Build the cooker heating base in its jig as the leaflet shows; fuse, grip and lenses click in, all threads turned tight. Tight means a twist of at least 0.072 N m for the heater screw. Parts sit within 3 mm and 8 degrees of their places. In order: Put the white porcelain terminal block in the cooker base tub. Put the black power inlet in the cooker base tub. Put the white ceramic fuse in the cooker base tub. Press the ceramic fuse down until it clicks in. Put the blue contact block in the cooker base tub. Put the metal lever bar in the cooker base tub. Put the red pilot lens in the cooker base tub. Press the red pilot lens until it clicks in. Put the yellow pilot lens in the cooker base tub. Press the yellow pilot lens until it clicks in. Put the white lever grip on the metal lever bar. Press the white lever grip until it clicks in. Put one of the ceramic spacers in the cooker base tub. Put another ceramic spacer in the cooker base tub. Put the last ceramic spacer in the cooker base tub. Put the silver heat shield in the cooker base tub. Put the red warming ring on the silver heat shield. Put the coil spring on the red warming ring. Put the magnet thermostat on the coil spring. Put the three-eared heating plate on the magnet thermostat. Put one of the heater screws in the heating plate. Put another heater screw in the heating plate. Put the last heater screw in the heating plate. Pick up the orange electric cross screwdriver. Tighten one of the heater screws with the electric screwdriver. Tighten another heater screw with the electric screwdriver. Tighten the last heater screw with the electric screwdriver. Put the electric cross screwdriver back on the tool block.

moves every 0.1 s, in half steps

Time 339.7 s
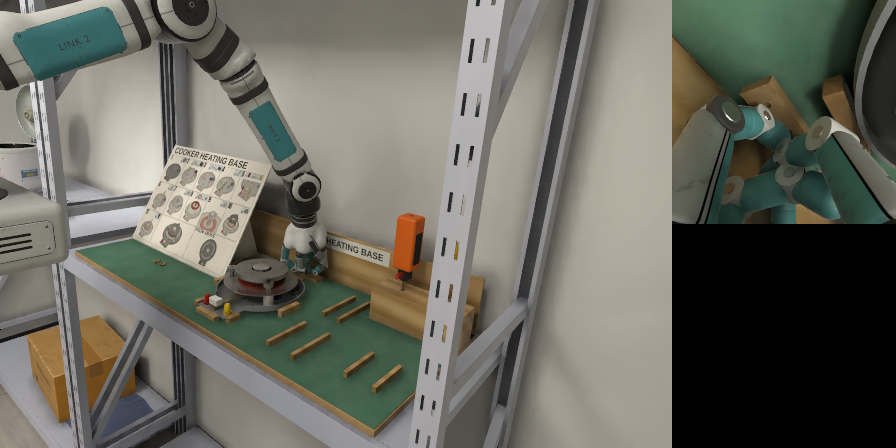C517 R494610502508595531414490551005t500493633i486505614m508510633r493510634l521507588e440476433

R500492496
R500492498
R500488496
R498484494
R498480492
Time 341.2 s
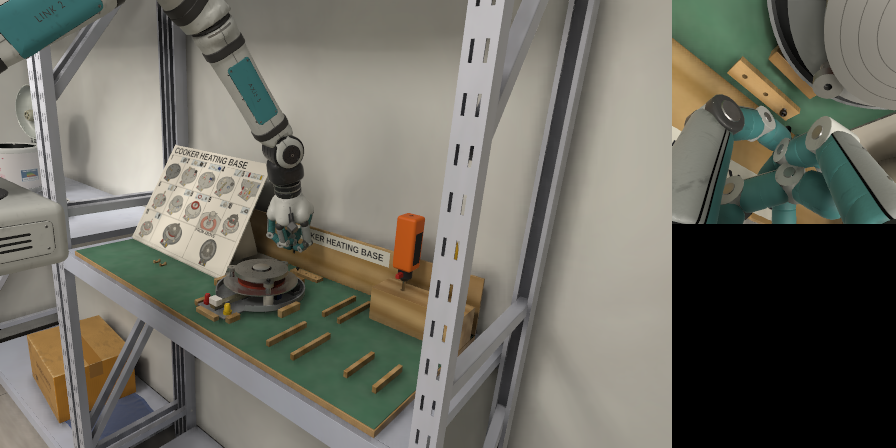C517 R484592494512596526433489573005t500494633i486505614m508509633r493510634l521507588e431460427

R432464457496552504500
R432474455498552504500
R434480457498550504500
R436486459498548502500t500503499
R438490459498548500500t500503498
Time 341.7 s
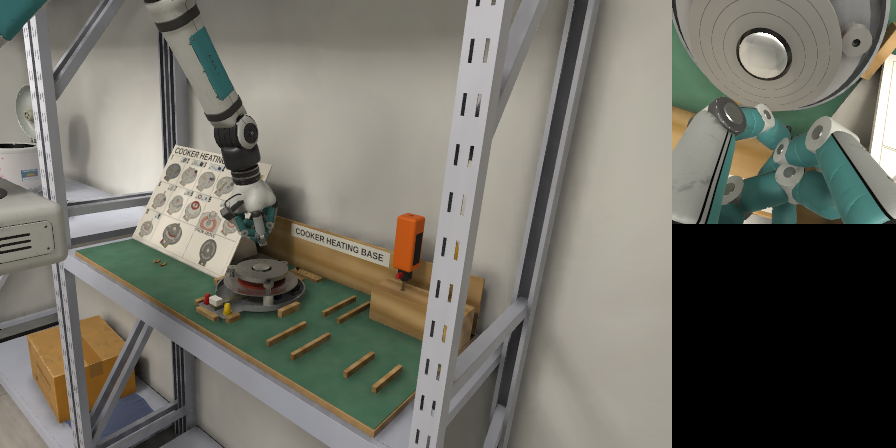C517 R466587483520597516473490596005t500493633i486505614m508509634r493510634l521507588e418447421

R438494461500548500500
R445508466500546500500
R451522468500546500500t500503498
R461530474502540500500
R477536483502526498500
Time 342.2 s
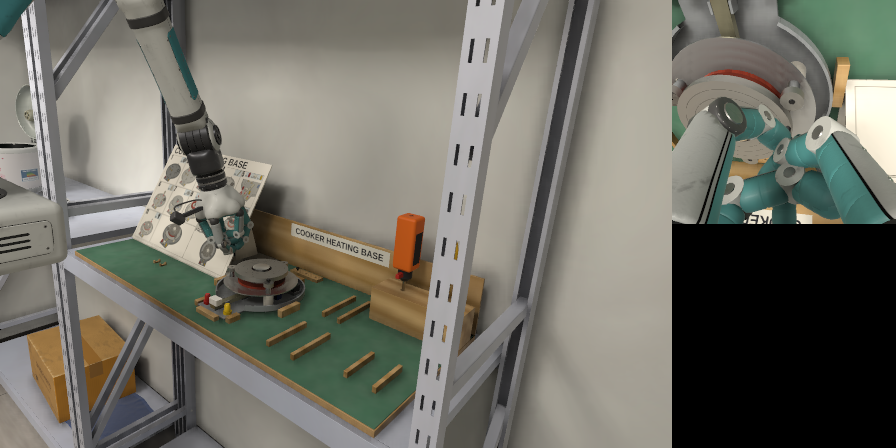C517 R453592475526596508511489599005t500494633i486505614m508510634r493510634l521507588e410445422

R492534492500512500500
R500520496
hold
hold
hold
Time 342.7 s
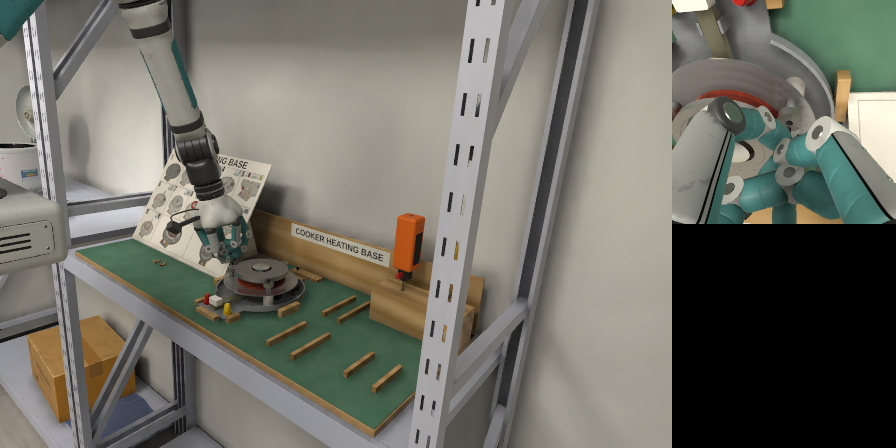C517 R453596475526596507514489598005t500494633i486505614m508510634r493510634l521507588e411447425

hold
R500498498
R502498498
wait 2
R500498498
hold
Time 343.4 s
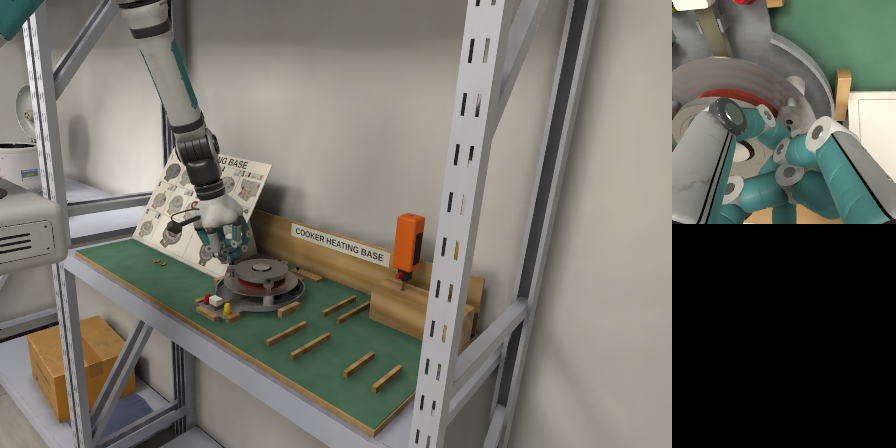C517 R453595475526596507514489598005t500494633i486505614m508510634r493510634l521507588e411447425

hold
R498500496
R496502494
R496502494
R498502496
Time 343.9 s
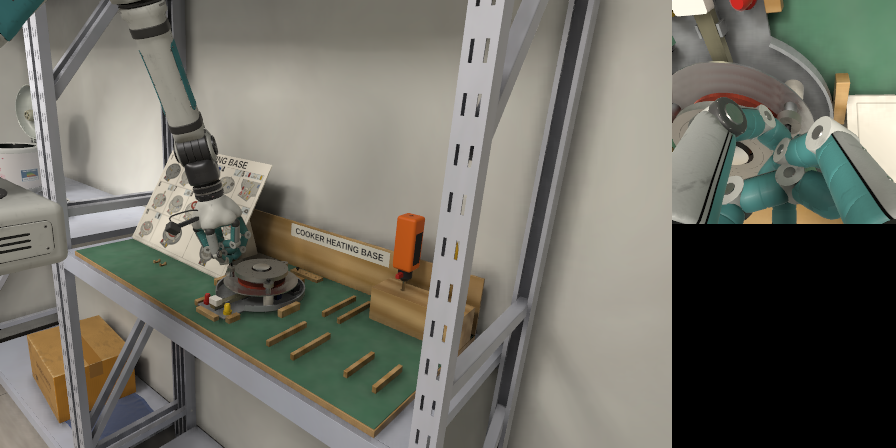C517 R452596475526596507514489598005t500494633i486505614m508510634r493510634l521507588e411447425

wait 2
R502498498
hold
R502500498
R502502498
R504502498
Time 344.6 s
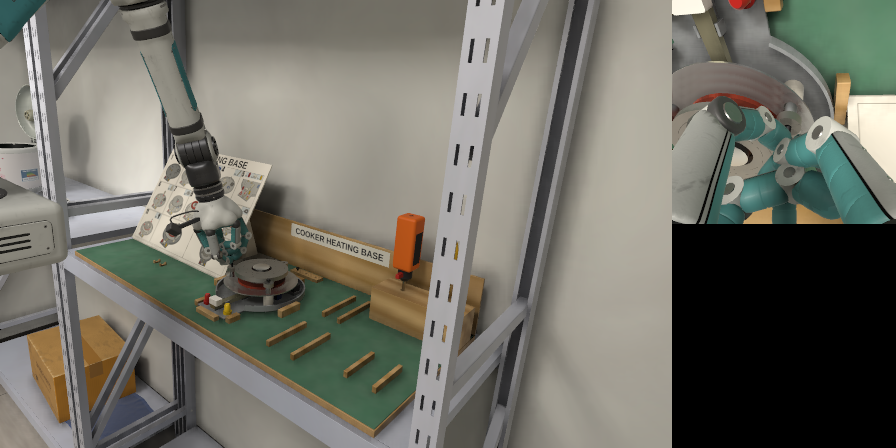C517 R452597475526596507514489598005t500494633i486505614m508510634r493510634l521507588e412448426

hold
R502500498
hold
R500500498
R498500496
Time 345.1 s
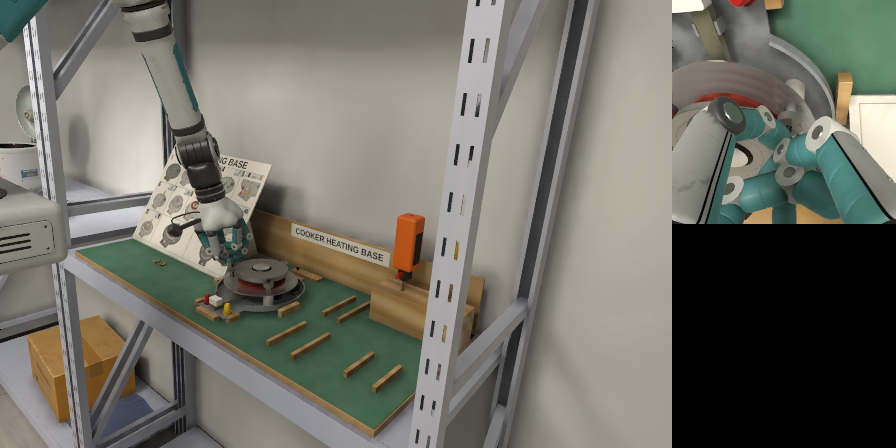C517 R453597475526596507514489598005t500494633i486505614m508510634r493510634l521507588e412448426

R498500496
R500500496
hold
hold
R500500498
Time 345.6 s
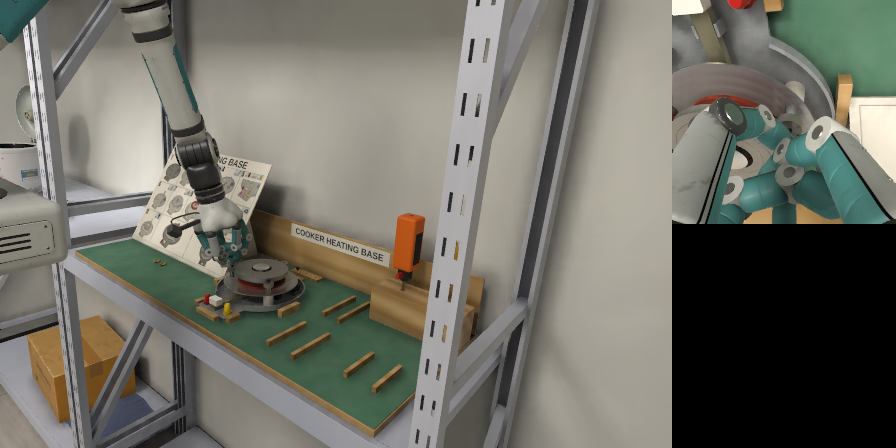C517 R453597475526596507514489598005t500494633i486505614m508510634r493510634l521507588e412448426

hold
R500498498
hold
hold
R500500496
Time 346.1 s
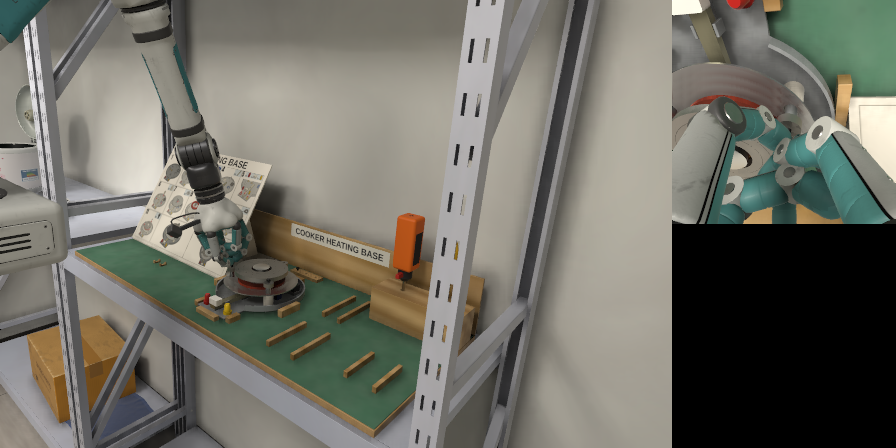C517 R453598475526596507514489598005t500494633i486505614m508510634r493510634l521507588e412448426

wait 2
R500498498
R500500498
hold
R500500496
R500500496
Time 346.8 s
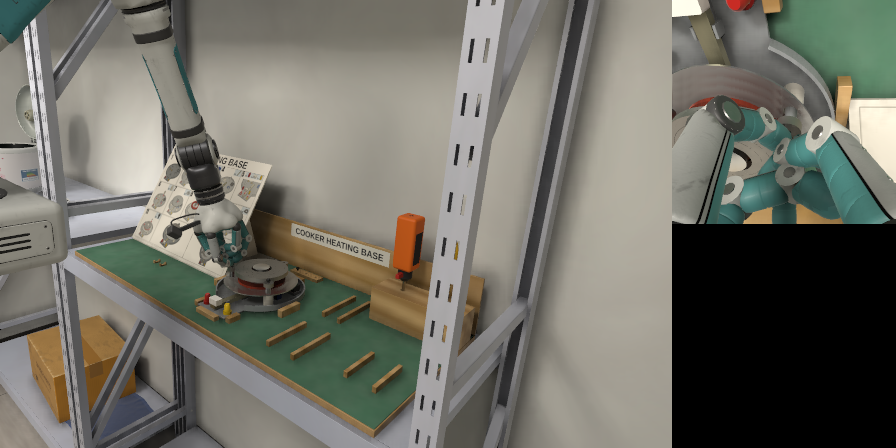C517 R453598475526596507514489598005t500494633i486505614m508510634r493510634l521507588e412449427

hold
R500500498
R500500498
hold
hold
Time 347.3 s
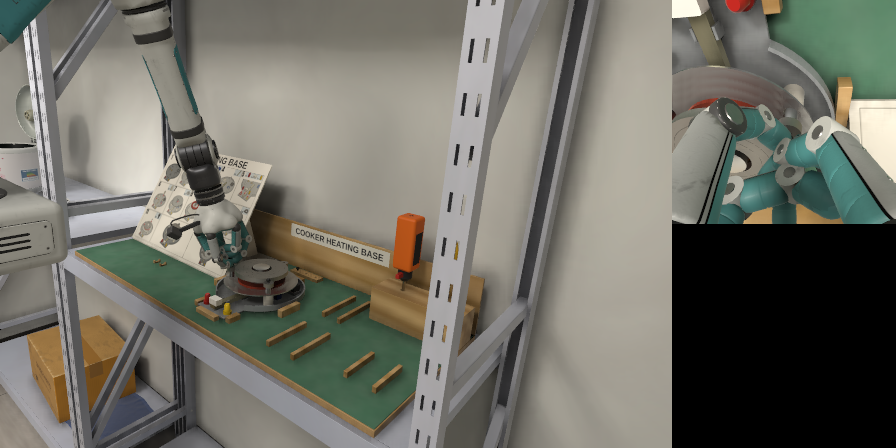C517 R453598475526596507514489598005t500494633i486505614m508510634r493510634l521507588e412449427

hold
Rt500498500m501501500r499501500
Rt500498501
Rt500498501m501503502r498503502
Rt500498501m501503502
Rt500498501m502503502r498503502
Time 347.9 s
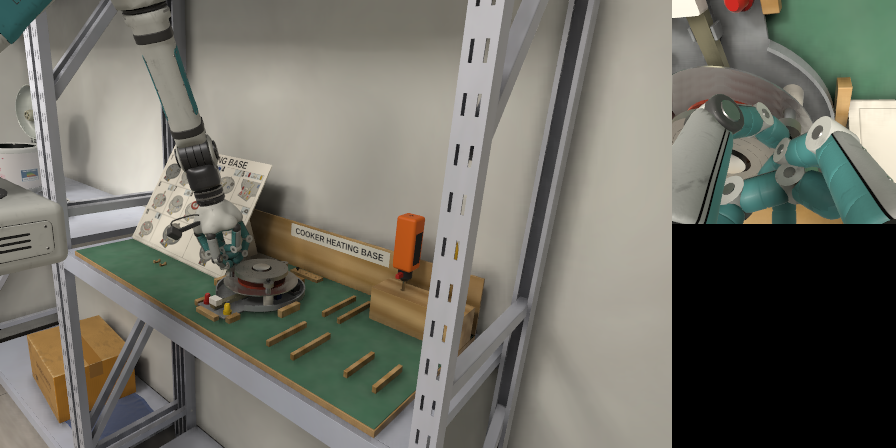C517 R452599475526596507514489598010t500491634i486505614m509512635r491513636l521507588e412449427

Rt500498501m502503502r498503502
Rt500498501m502503502r498503502
Rt500498501m502503502r498503502
Rt500498501m502503502r498503502
Rt500498501m502503502r498503502
Rt500497501m502503502r498503502
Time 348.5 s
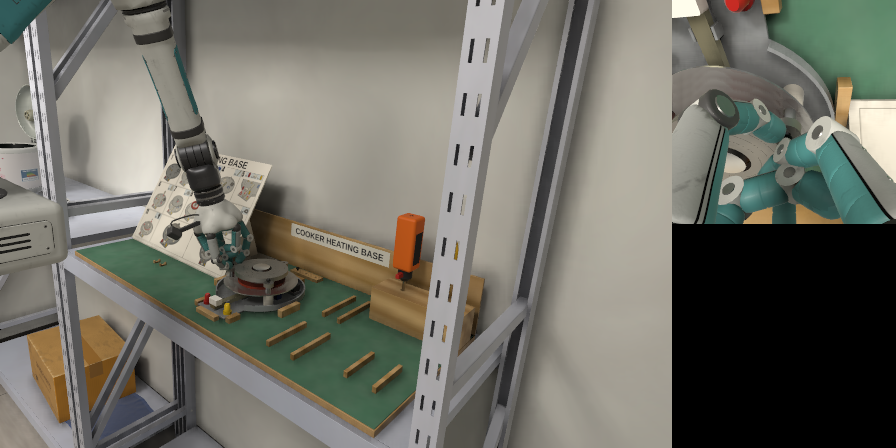C517 R452598475526596507514489598021t500488636i486505614m512517639r488517638l521507588e412449427

Rm502503502r498503502
Rt500494501i496501493m505506504r495506504l499499506
Rt500494501m505507504r495506504
Rt500494501i496501493m505507503r495506503
Rt500494501m505507503r495506503
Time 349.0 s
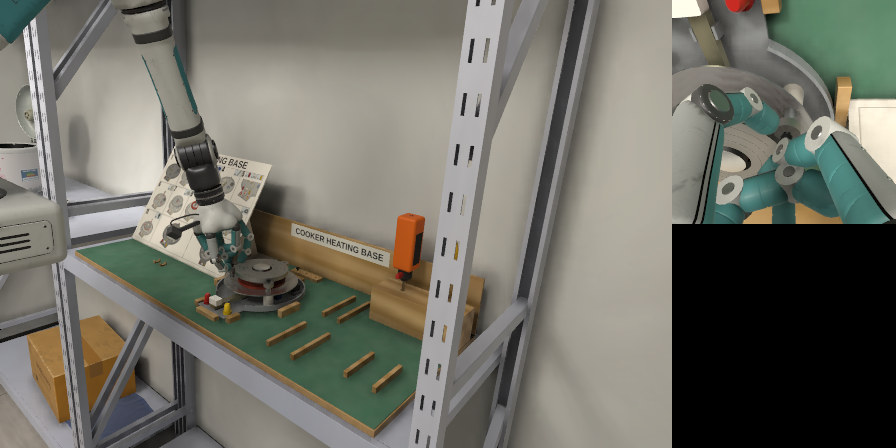C517 R452598475526596507514489598036t500480638i486504613m518525643r484521641l522507588e412449427

R500498496t500494500r495506503
R500496496t500494500m503504502r495507503
R498494496t500494500m502503502r495507503
R498488496t500490506r496508502
R496482496t500493506r498504502
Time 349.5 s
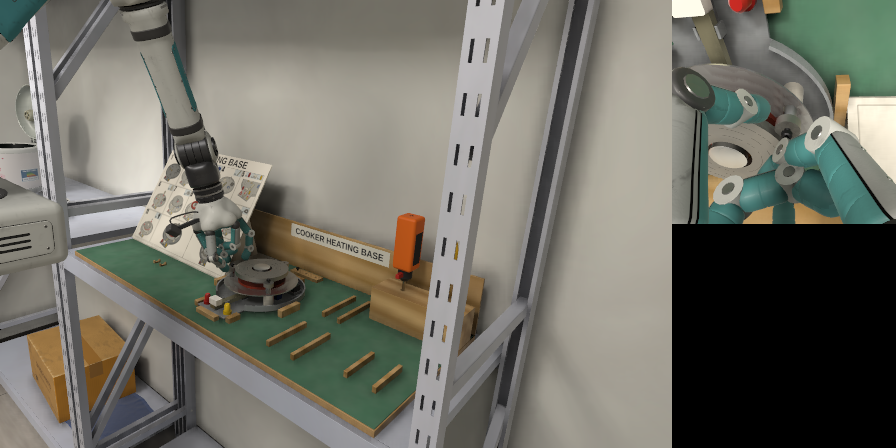C517 R452596475526596507514489598056t500468642i486504613m522531647r478531645l522507588e412448426

R492470496t500494504
R490462496t500494504
R492472496r500500501
R498490496
hold
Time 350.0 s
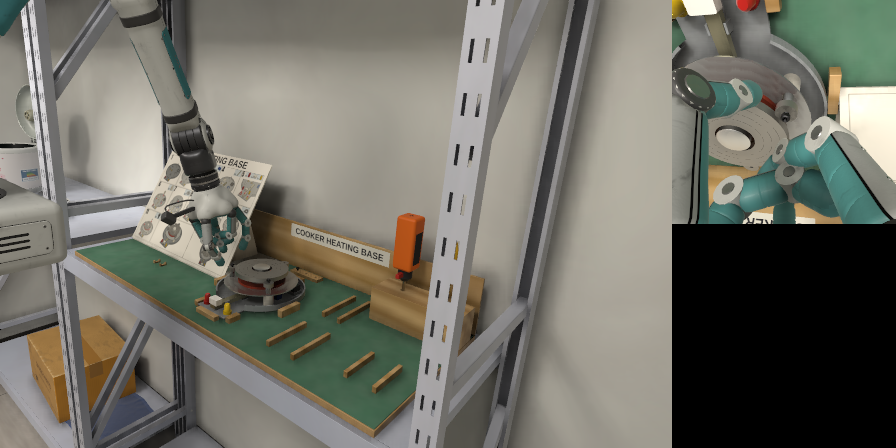C517 R450591474526596507514489598062t500461647i486504613m523531647r477532646l522507588e409444422

hold
R500498496t500507501
Rt500505502
Rt500505502
Rt500505501
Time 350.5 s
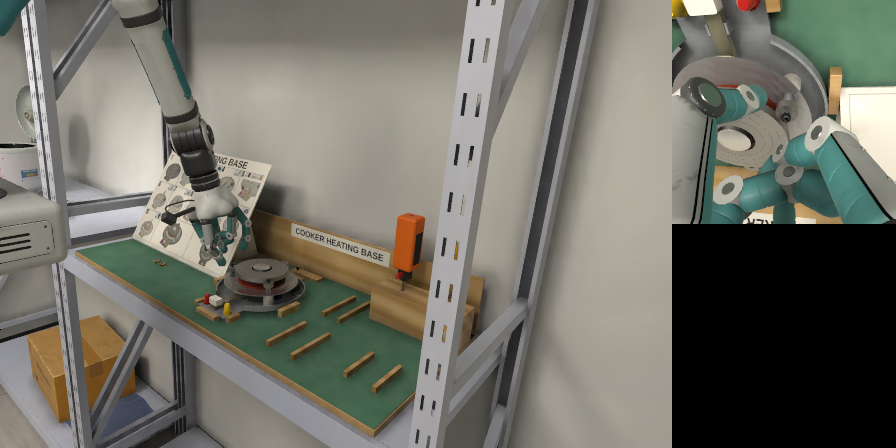C517 R450591474526596507514489598058t500467649i486504613m523531647r477532646l522507588e409444422

Rt500505501
Rt500506501
Rt500506501
Rt500506500
Rt500506500
